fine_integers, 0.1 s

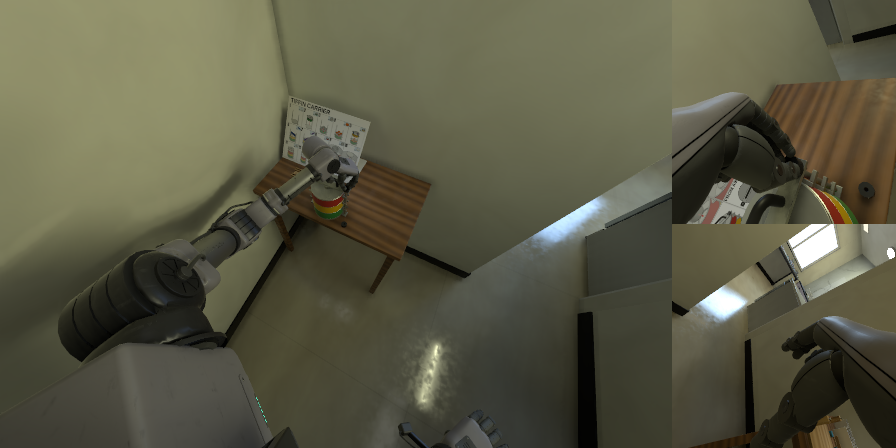R 362 -267 156, 25 -40 -88, 96 2 27, 96, tips 15 -12 123, 26 105 124, 5 106 125, -16 106 122, -40 102 103. L 549 488 208, -1 0 -100, -97 22 1, 6, tips 17 -35 125, 21 -58 125, 5 -55 124, -11 -40 66, -27 -38 59. Base. Head 55 60. Camera 198 55 883, 28 41 -87, 82 -57 0
36192,-26660,15552,19139,18377,-1334,9600,1503,-1207,12306,2592,10543,12443,500,10634,12532,-1610,10618,12174,-3972,10202,10318,54874,48764,20766,19559,-24557,-123,596,1669,-3530,12487,2138,-5776,12540,500,-5476,12367,-1132,-4029,6614,-2709,-3782,5950,0,0,0,9667,10492

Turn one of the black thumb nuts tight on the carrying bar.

36179,-26693,15573,19134,18366,-1350,9600,1499,-1201,12307,2591,10539,12445,500,10631,12533,-1610,10615,12175,-3972,10200,10320,54755,49093,20166,12555,-28824,2,771,1418,-3779,12458,2165,-5800,12567,500,-6337,12857,-1140,-4028,6623,-2714,-3781,5958,15,7,1,9665,10492
